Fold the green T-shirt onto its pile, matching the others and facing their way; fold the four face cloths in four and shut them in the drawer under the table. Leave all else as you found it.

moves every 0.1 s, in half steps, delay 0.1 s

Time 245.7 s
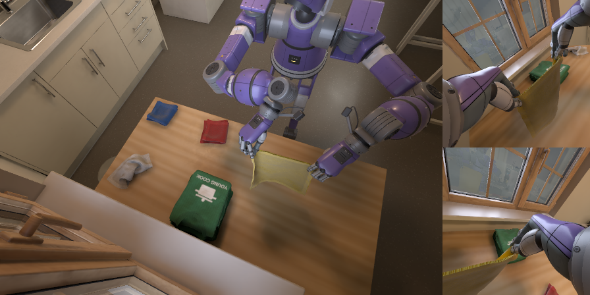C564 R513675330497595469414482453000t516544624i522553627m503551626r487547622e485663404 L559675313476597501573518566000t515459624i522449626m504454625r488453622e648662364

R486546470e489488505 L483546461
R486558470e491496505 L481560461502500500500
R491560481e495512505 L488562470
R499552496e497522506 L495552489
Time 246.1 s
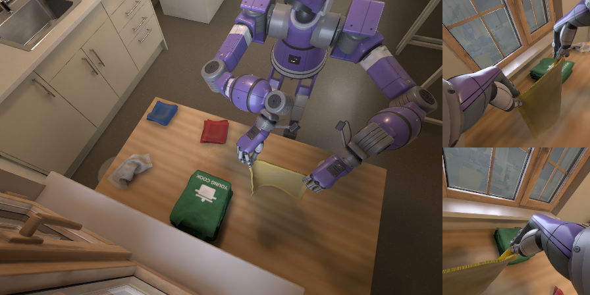C564 R510687324497595469414482453000t516544624i522553627m503551626r487547622e483663405 L556687306476597502573517566000t515459624i522449626m504454625r488453622e643666362

R505540511 L503540506
R513536534 L515536534498498500500
R523532556502498500500 L525532556496494499500
R529532567 L529532567496494501500
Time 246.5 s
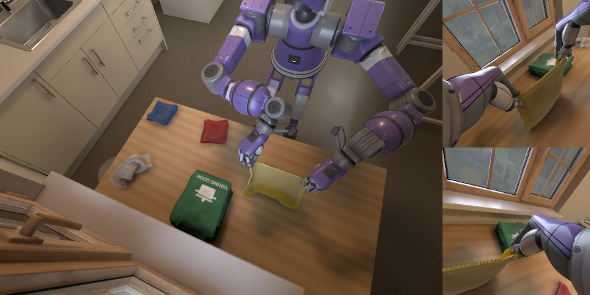C564 R513695331497595470414482452000t516544624i522553627m503551626r487547622e481669407 L558695312476597500572518568000t515459624i522449626m504454625r488453622e650669366

R529534567504498501500e486524516 L531534567498494500500
R527540566504498501500e490524515 L529540567498494500500e555496538
R528542562504498499500e494528515 L528542562498494500500e549494537
R528544562504498499500e494524513 L528546562498494500500e545496537
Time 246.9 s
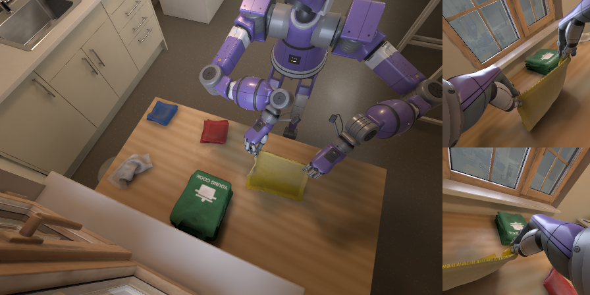C564 R519703345498596471415483450000t516544624i522554627m503551626r487547622e479675411 L565703326476597496568520571000t515459624i522449626m504454625r488453622e662669375

R526546560504498501500e491504507 L526548558498494500500
R524548558504498501500e492490503 L527552556498494500500
R523550556504498501500e494488499 L525552556496494499500
R523554554504498501500e500496498 L523556556496494499500
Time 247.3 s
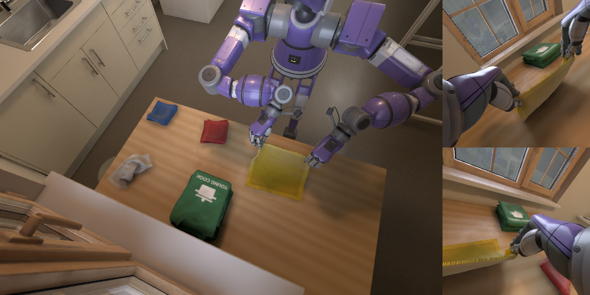C564 R525714358498596473416484449000t516544624i522554627m503551626r487547622e477675412 L570714339476597492565522573000t515459624i522449626m504454625r488453622e670669383

R521556551504496501500e504506499 L523558552498494498500
R520554547504496501500e506512501 L522558545498494498500
R520560545e510520499 L520560545498492500500
R518560543504498501500t506543472e512526502 L518560543496492499500
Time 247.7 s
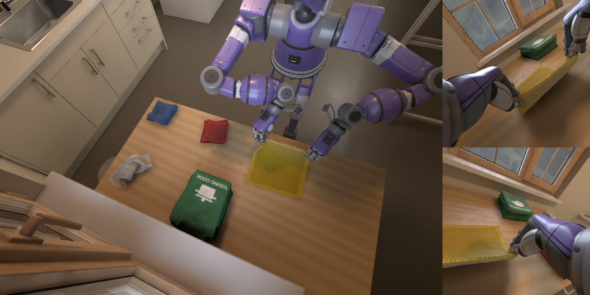C564 R529726369498597475417484446000t516544624i522554627m503551626r487547622e479677412 L575727350477597489561523576000t515459624i522449626m504454625r488453622e673670388

R517560541506498501500e511534506 L519562539496494499500
R515560536504498499500e513536510 L515564536496494499500
R514558530504498501500e511534510 L514560532498494498500
R507536519502498500500e507520505 L507536519498496498500
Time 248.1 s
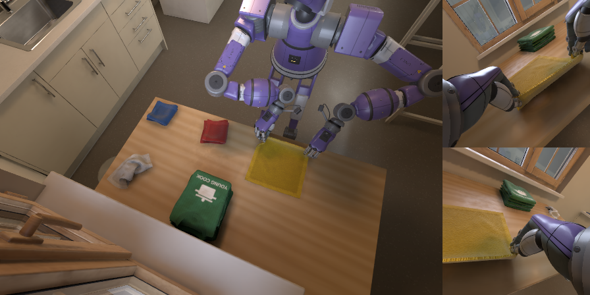C564 R532739377498597477418486445000t516544624i522554627m503551626r487547622e482685413 L578740358478597486557524578000t515459624i522449626m504454625r488453622e674675391

R503514506 L503512505
hold
hold
hold
L500500500
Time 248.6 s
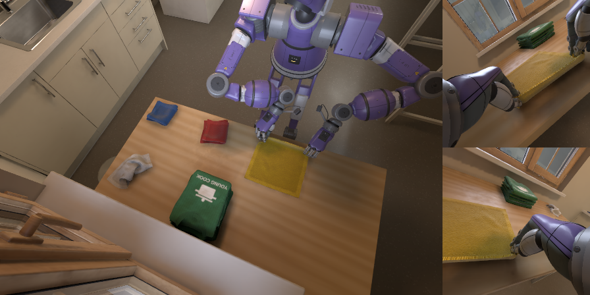C564 R533741378498597478418486444000t516544624i522554627m503551626r487547622e482686413 L579742358479597485557524578000t515459624i522449626m504454625r488453622e674676392

Rt505539476i497473486m502488492r500502500
R498500500t502517491i498489495m501500497r500509500
Rt500490499i499510500m501514500r499518500
Rt499480500i500516499m501514499r500520500
Rt499478501i500515499m501517501
Ri500508499m500508500
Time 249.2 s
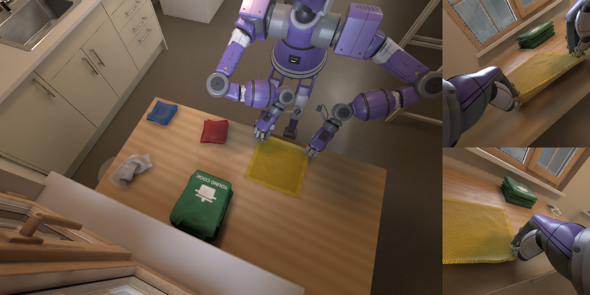C564 R533741378498597478418486444018t515532624i521566626m504564625r487567622e482686414 L579742358479597485557524578000t515459624i522449626m504454625r488453622e674676392

Rt500496500i500501499
hold
R500500502502500500500i500499500m500499500
R500498502504500499500
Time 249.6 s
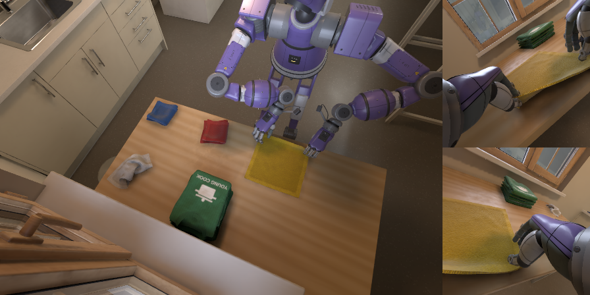C564 R533741378498598478418486444031t515523624i521570625m504570625r487570622e482686414 L579742358479597485557524578000t515459624i522449626m504454625r488453622e674676392

R502496502506500499500
R502496502506498499500
R500496502508494499500
R499494504510492497500
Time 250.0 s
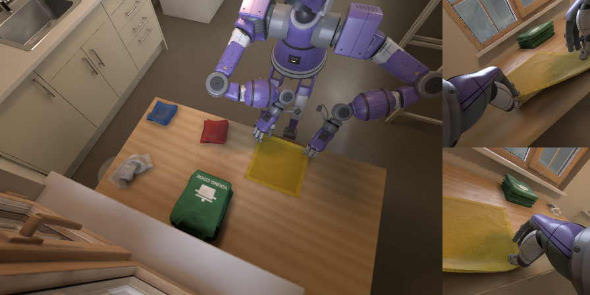C564 R533740378499598482419489443031t515524624i521569625m504569625r487570622e481685414 L579742358479597485557524578000t515459624i522449626m504454625r488453622e674676392

R501492506512490498500
R501490506512486500500
R501486504512482500500
R501484506514476500500
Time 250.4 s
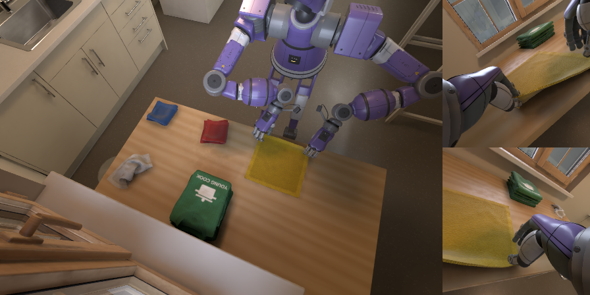C564 R533739380501599490423494436030t515524624i521569625m504569625r487570622e479683414 L579742358479597485557524578000t515459624i522449626m504454625r488453622e674676392

R501484508512472502500e479468503
R501484508508470503500e484466500
R501486508505468505500
R503488506504468503500
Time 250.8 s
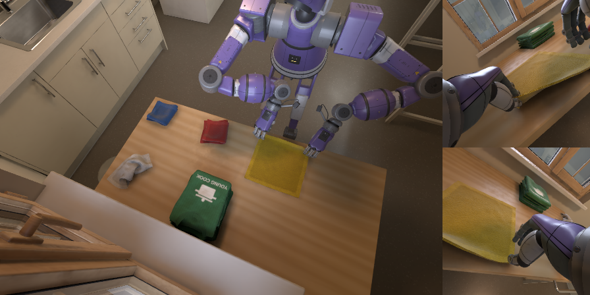C564 R533735382500600499440500420030t515524624i521569625m504569625r487570622e474675414 L579742358479597486557524578000t515459624i522449626m504454625r488453622e674676392

R503490505500470500500
R500496502500474500500
R500500500500482500500
R500500500500492500500
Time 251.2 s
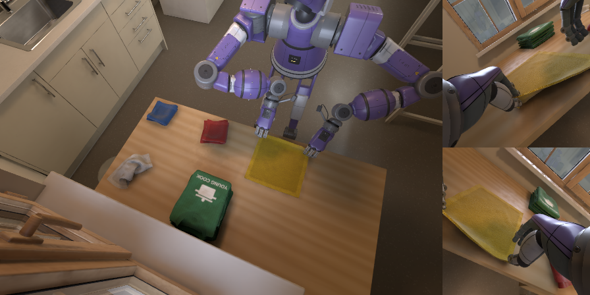C564 R533733383500600500458500409030t515524624i521569625m504569625r487570622e470672417 L579742358479597485557524578000t515459624i522449626m504454625r488453622e674676392

hold
hold
R500510500
R500520500
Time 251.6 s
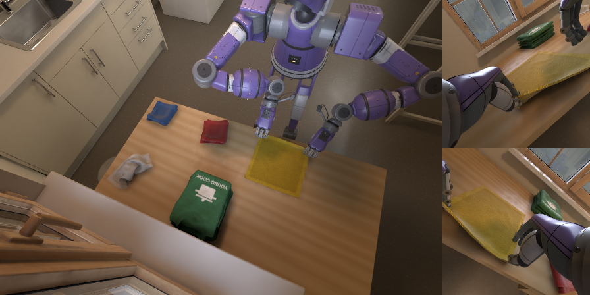C564 R534734383500600500460500408030t515524624i521569625m504569625r487570622e470672417 L579742358479597485557524578000t515459624i522449626m504454625r488453622e674676392

R500524500
R500524500e504506501
R500522500
R500522500
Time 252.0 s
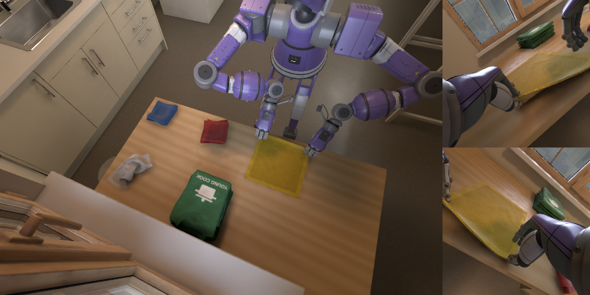C564 R534739383500600500460500408030t515524624i521569625m504569625r487570622e471674417 L579742358479597485557524578000t515459624i522449626m504454625r488453622e674676392

R500524502
R500524502
R500522500
R500522500
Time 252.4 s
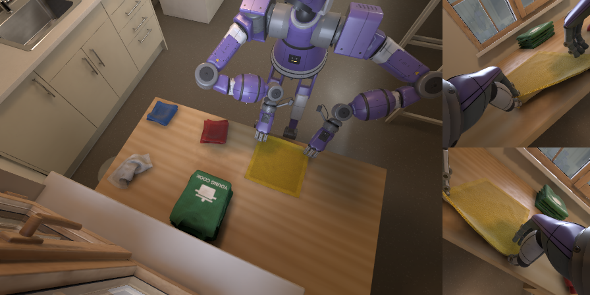C564 R534744383500600500460500408030t515524624i521569625m504569625r487570622e471677418 L579742358479597485557524578000t515459624i522449626m504454625r488453622e674676392

hold
hold
Rr500498500
Rt500505499i500498499m500499500r500494500
